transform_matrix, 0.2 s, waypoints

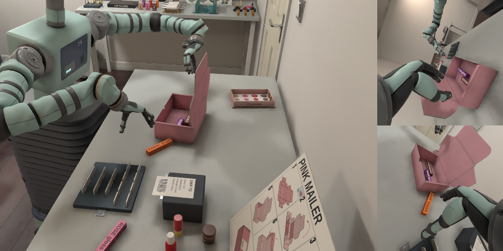R 460 -219 123, -1 0 -100, 75 66 0, 81, tips 13 -10 103, 17 89 104, 3 89 105. L 554 160 171, 29 -40 -87, 21 91 -34, 34, tips 13 -16 105, 18 -63 106, 4 -62 106. Base. Camera 848 -1017 726, -21 80 -56, 97 26 1
right matrix: -0.656 0.754 -0.007 0.460 0.755 0.656 0.003 -0.219 0.006 -0.003 -1.000 0.123; gripper: 0.081; thumb: 0.013 -0.010 0.103; index: 0.017 0.089 0.104; middle: 0.003 0.089 0.105
left matrix: -0.933 0.215 0.290 0.554 0.088 0.914 -0.395 0.160 -0.350 -0.343 -0.871 0.171; gripper: 0.034; thumb: 0.013 -0.016 0.105; index: 0.018 -0.063 0.106; middle: 0.004 -0.062 0.106
base: 0.000 0.000 0.000

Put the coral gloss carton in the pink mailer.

right matrix: -0.462 0.887 -0.024 0.472 0.887 0.462 -0.005 -0.209 0.007 -0.024 -1.000 0.123; gripper: 0.066; thumb: 0.013 0.001 0.104; index: 0.017 0.078 0.105; middle: 0.003 0.077 0.105
left matrix: -0.934 0.210 0.289 0.554 0.084 0.915 -0.394 0.161 -0.347 -0.344 -0.873 0.170; gripper: 0.035; thumb: 0.013 -0.015 0.104; index: 0.018 -0.062 0.106; middle: 0.004 -0.061 0.106
base: 0.000 0.000 -0.001
